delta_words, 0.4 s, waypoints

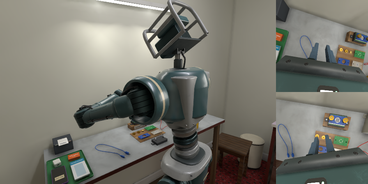R -19 430 1172, -33 92 23, 56 0 83, 22. L -188 413 1023, -30 86 42, 81 0 58, 24. Base. Camera 629, -1 23 97, 100 4 0

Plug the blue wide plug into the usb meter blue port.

R right 0 L right 50 down 43 near 36 tipnear 4 ccw 11 tipright 3 open 6 B500500500
